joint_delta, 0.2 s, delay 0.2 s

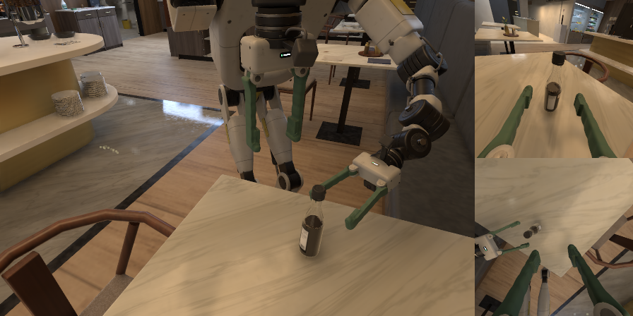R joints 147 28 -122 87 -73 27 145, 624 -276 312, 0 2 -100, 4 -100 -2, 62. L joints 79 14 -73 67 -27 14 40, 638 -127 108, 17 -92 -34, -99 -17 -2, 92. Torso joints 452. Camera 999 -478 538, -79 28 -54, 35 94 -2

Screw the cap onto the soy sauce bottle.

R500500500499500500499500 L497568522581477495517500
